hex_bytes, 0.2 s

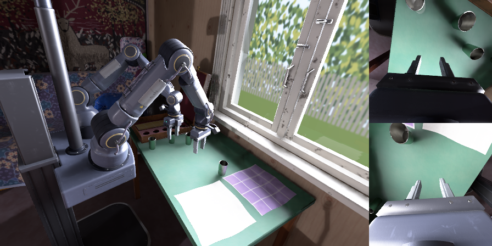R 108 536 787, 0 100 0, -66 0 -75, 48. L -32 537 911, 0 100 0, 66 0 75, 48. Base. Camera 669, 3 45 89, 100 -6 0

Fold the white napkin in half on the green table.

80280280080080080090A7FE7FC7FD80080080090B8326B2726
